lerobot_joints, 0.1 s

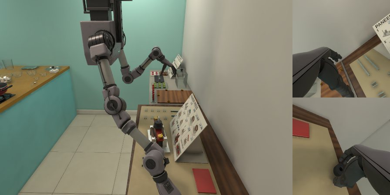R joints 14 32 37 17 -24 30, 421 -665 28, 1 0 -100, 72 -69 1, 50, tips 15 14 124, 23 79 125, 5 79 125, -11 40 66, -27 37 60. L joints 7 3 131 3 -101 2, 450 280 335, 0 0 -100, -100 0 0, 96, tips 15 12 123, 26 -105 124, 5 -106 125, -16 -106 122, -40 -102 103. Torso joints 683. Base. Camera 330 -1190 788, -4 91 -41, 100 5 0
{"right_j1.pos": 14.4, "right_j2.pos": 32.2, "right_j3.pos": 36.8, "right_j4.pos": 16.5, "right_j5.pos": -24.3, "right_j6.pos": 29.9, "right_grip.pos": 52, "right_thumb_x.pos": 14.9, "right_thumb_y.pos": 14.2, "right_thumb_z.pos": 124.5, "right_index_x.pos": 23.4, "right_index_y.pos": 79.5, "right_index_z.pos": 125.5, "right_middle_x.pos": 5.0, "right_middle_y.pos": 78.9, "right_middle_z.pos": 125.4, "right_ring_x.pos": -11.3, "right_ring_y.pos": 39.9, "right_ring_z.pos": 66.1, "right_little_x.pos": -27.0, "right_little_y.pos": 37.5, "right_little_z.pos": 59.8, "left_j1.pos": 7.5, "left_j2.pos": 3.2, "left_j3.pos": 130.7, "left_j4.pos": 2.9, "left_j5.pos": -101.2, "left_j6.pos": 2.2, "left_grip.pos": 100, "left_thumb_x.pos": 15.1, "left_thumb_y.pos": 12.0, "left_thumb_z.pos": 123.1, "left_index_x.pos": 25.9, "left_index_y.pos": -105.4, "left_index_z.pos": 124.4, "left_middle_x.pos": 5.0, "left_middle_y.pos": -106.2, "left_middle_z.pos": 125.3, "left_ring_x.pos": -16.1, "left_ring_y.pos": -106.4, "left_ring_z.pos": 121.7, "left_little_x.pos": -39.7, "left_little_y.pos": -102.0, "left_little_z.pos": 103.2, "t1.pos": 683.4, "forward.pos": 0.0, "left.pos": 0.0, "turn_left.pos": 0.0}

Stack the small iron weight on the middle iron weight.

{"right_j1.pos": 14.4, "right_j2.pos": 32.2, "right_j3.pos": 36.8, "right_j4.pos": 16.6, "right_j5.pos": -24.3, "right_j6.pos": 30.0, "right_grip.pos": 33, "right_thumb_x.pos": 14.9, "right_thumb_y.pos": 24.9, "right_thumb_z.pos": 124.5, "right_index_x.pos": 22.4, "right_index_y.pos": 68.8, "right_index_z.pos": 125.5, "right_middle_x.pos": 5.0, "right_middle_y.pos": 68.8, "right_middle_z.pos": 125.4, "right_ring_x.pos": -11.3, "right_ring_y.pos": 39.9, "right_ring_z.pos": 66.7, "right_little_x.pos": -27.0, "right_little_y.pos": 38.2, "right_little_z.pos": 59.3, "left_j1.pos": 7.5, "left_j2.pos": 3.2, "left_j3.pos": 130.7, "left_j4.pos": 2.9, "left_j5.pos": -101.2, "left_j6.pos": 2.2, "left_grip.pos": 100, "left_thumb_x.pos": 15.0, "left_thumb_y.pos": 12.0, "left_thumb_z.pos": 123.1, "left_index_x.pos": 25.9, "left_index_y.pos": -105.4, "left_index_z.pos": 124.4, "left_middle_x.pos": 5.0, "left_middle_y.pos": -106.2, "left_middle_z.pos": 125.3, "left_ring_x.pos": -16.1, "left_ring_y.pos": -106.4, "left_ring_z.pos": 121.7, "left_little_x.pos": -39.7, "left_little_y.pos": -102.0, "left_little_z.pos": 103.2, "t1.pos": 683.4, "forward.pos": 0.0, "left.pos": 0.2, "turn_left.pos": 0.0}
